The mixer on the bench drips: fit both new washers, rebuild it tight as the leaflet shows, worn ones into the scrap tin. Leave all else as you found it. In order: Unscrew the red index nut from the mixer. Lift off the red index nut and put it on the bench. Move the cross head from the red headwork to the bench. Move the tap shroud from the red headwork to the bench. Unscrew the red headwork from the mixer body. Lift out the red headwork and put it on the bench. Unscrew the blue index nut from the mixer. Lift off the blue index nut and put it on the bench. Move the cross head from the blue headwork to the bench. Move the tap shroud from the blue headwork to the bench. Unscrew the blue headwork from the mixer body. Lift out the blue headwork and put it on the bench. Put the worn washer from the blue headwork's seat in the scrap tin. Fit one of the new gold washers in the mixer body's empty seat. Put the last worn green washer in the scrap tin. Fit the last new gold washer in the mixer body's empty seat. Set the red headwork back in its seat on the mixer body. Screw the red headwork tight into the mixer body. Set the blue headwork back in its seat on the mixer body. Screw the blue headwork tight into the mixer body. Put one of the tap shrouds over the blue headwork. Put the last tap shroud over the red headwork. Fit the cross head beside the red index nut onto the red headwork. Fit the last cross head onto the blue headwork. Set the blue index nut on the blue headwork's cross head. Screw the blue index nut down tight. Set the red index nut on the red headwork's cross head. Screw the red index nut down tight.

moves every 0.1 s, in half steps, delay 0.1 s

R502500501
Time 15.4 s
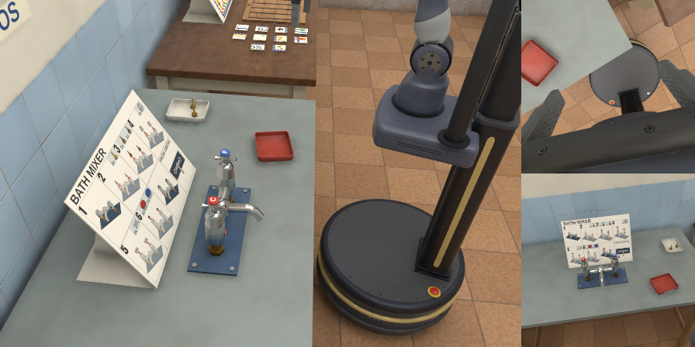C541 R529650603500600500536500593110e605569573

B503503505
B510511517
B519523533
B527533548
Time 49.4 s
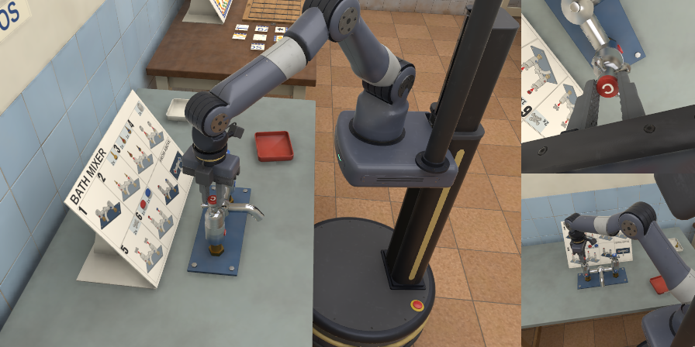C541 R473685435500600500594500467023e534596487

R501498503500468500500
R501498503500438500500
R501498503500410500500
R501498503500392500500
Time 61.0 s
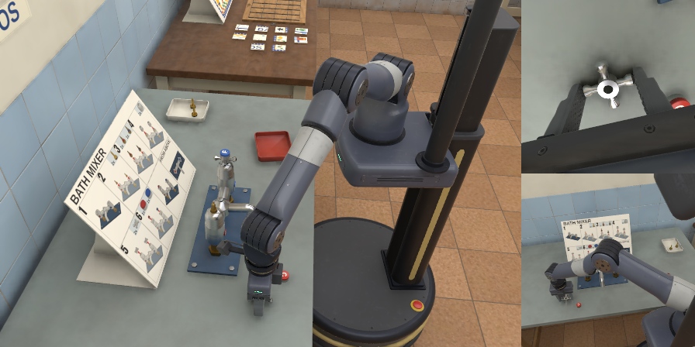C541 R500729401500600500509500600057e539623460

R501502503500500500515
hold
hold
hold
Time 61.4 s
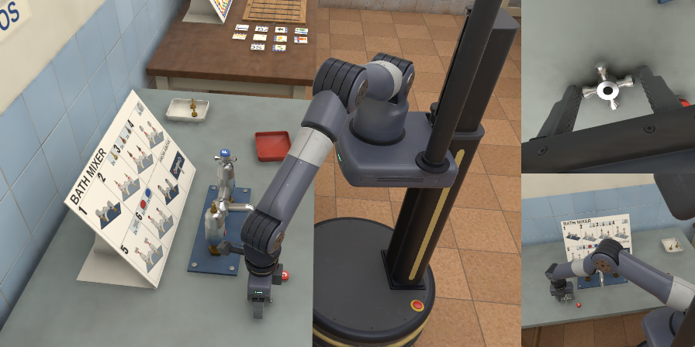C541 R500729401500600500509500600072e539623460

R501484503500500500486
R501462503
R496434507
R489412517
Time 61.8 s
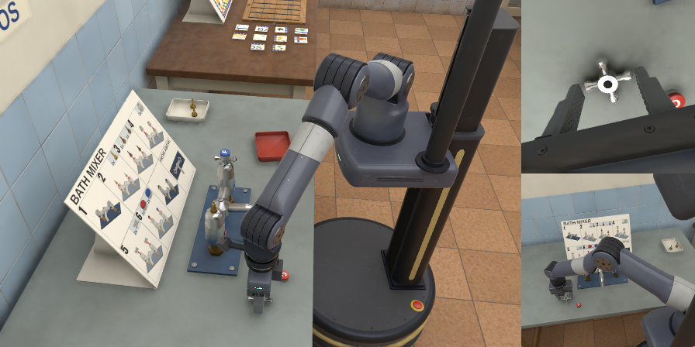C541 R500722402500600500509500600058e540618462

R481400528
R471398542
R461402552
R456408558
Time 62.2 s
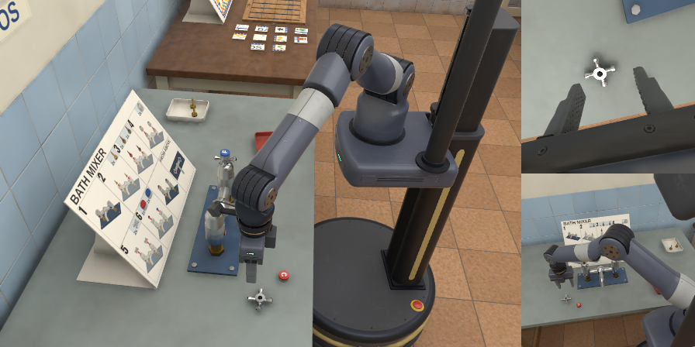C541 R494701410500600500509500600058e540605471

R451416563
R449424568
R444434572
R442444576
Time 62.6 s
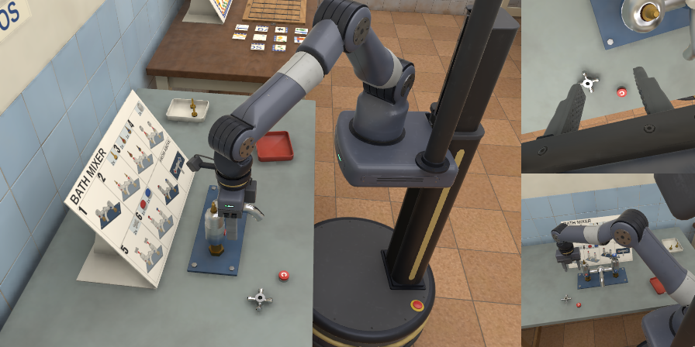C541 R484686422500600500509500600058e539598479

R447468567
R460502551
R476536533
R492558516
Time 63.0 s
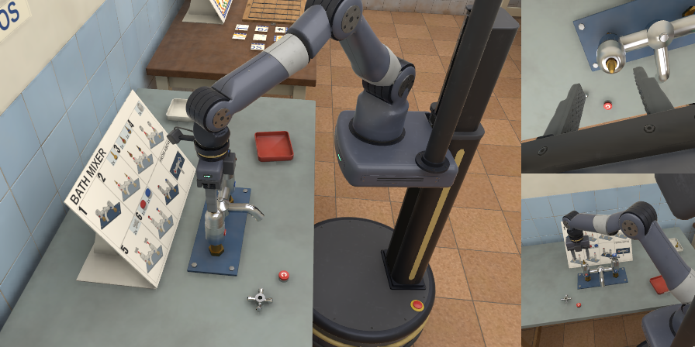C541 R474682434500600500509500600058e535595487

R500566504
R502562501
R502546501
R501534503
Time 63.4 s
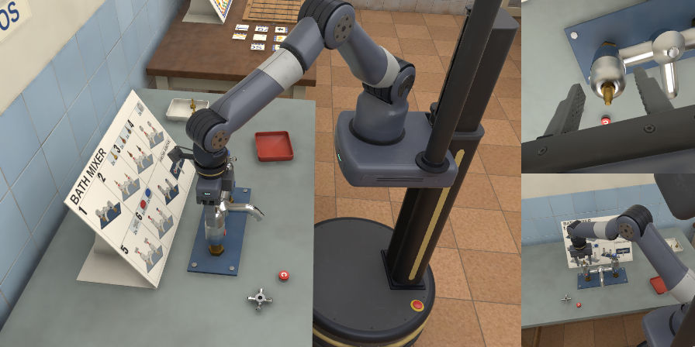C541 R473697435500600500509500600058e531600484

R501518503
R502506501
R502500501500500500460
R502498501500500500460
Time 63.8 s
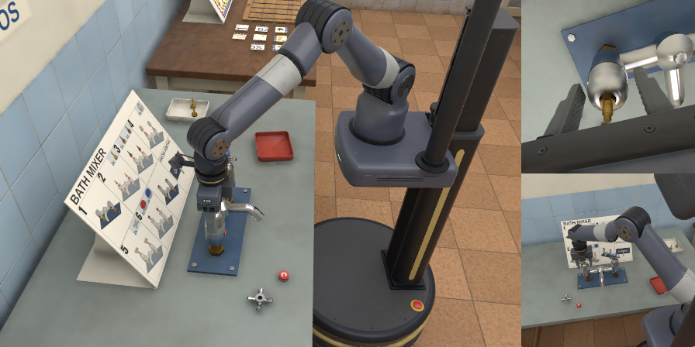C541 R473700435500600500509500600053e531601484

R501498503499502502460
R501498503499502502460
R502498501500500500490
R502498501500500500490
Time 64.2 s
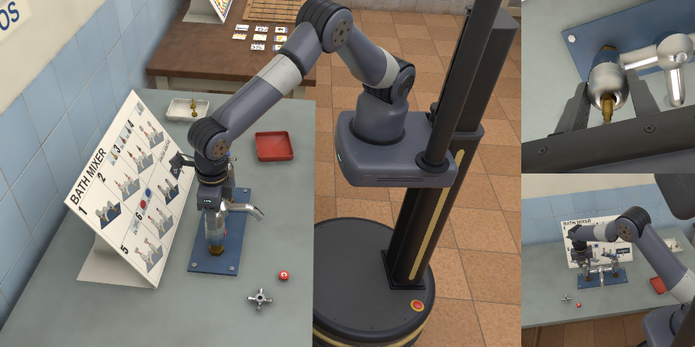C541 R473700435500600500509500600042e531601484

R502498501500500500490
hold
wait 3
R503478504
R503458504
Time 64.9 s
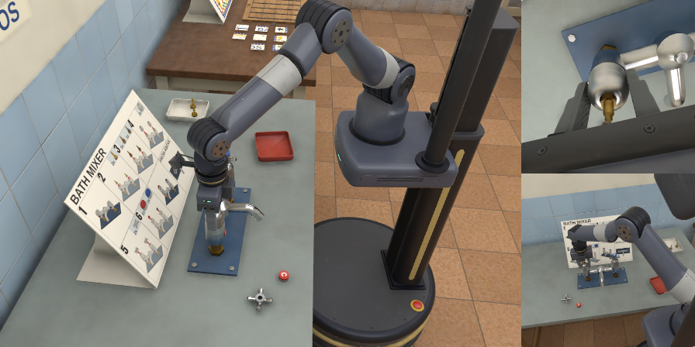C541 R473700435500600500509500600042e531601484

R501444503
R501442503
R502440501
R504442500
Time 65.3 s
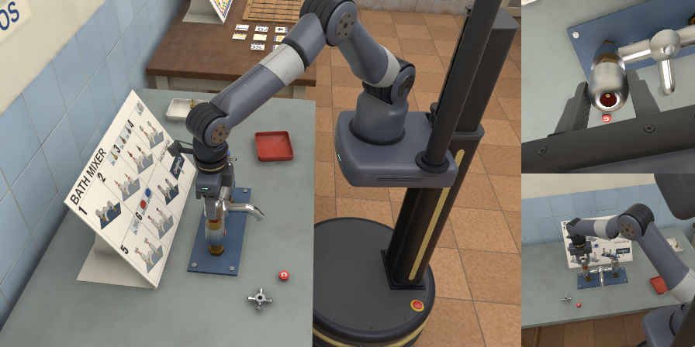C541 R473688435500600500509500600042e534597487

R514446498
R530454495
R556484484
R577516477
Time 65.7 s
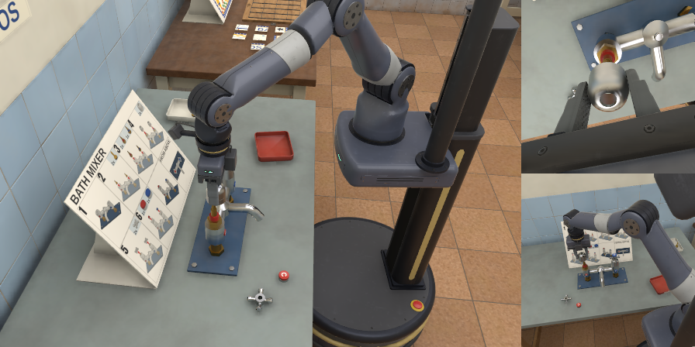C541 R477678434500600500510500600042e539592488

R583550476
R572574479
R558594483
R542600488
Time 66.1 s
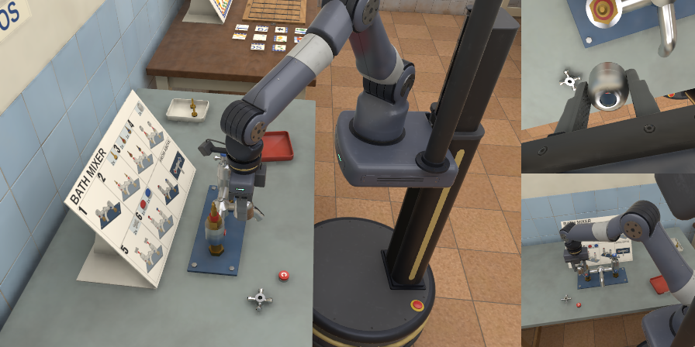C541 R494691428500600501509499600042e544592483

R531602493
R522604496
R513598498
R507584499
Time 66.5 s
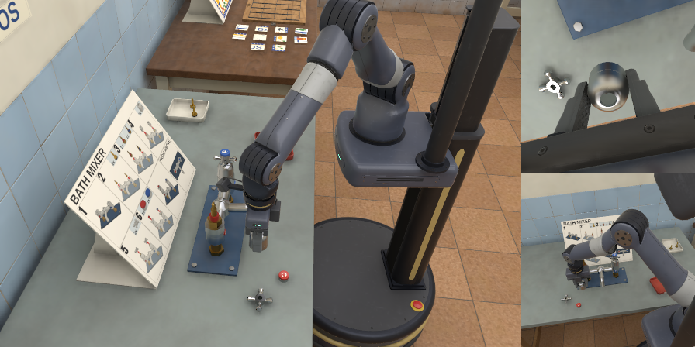C541 R500713427500600501510499600042e540601475

R504562500
R502540501
R501524503
R501516503
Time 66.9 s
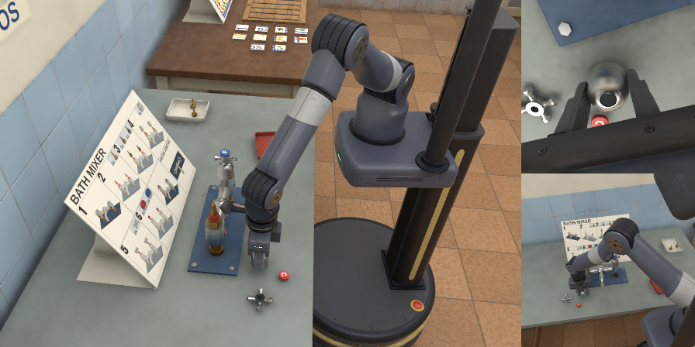C541 R500725426500600500509500600042e538606472

R502508501
hold
hold
R500502500498500499516
hold
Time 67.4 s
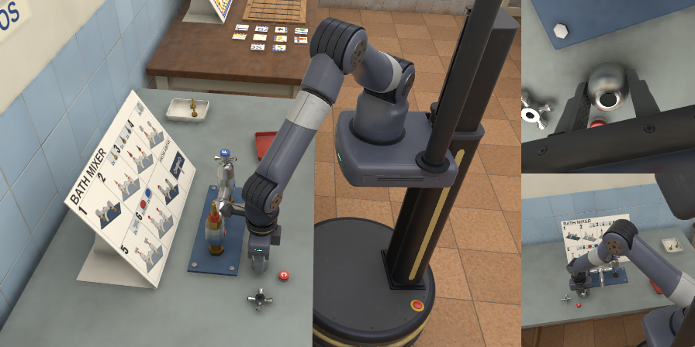C541 R500727427500600500509500600042e538607472

hold
R501498503
hold
hold
